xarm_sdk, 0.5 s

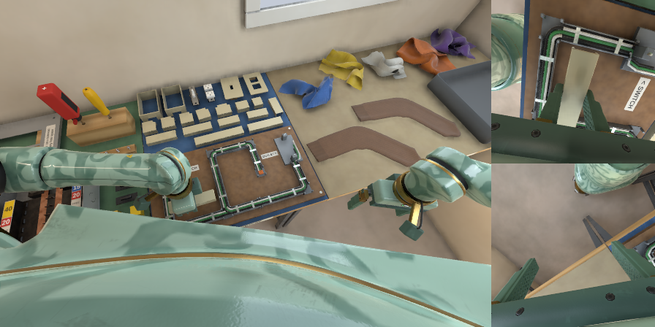R 277 -299 114, -1 0 -100, 0 100 0, 110. L 243 185 64, 1 1 -100, 90 43 1, 30. Base. Camera 92 8 645, 45 6 -89, 14 -99 0
right.set_servo_cartesian([276.8, -299.2, 113.9, 180.0, -0.4, 179.9])
right.set_gripper_position(850)
left.set_servo_cartesian([242.8, 184.8, 64.2, 179.5, -0.1, 115.2])
left.set_gripper_position(231)
base.move(0.0, 0.0, 0.0)

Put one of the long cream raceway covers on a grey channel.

right.set_servo_cartesian([276.9, -299.2, 113.8, 180.0, -0.4, 179.9])
left.set_servo_cartesian([231.9, 176.5, 49.9, 179.6, -0.1, 115.2])
left.set_gripper_position(156)
base.move(0.2, 0.0, 0.0)
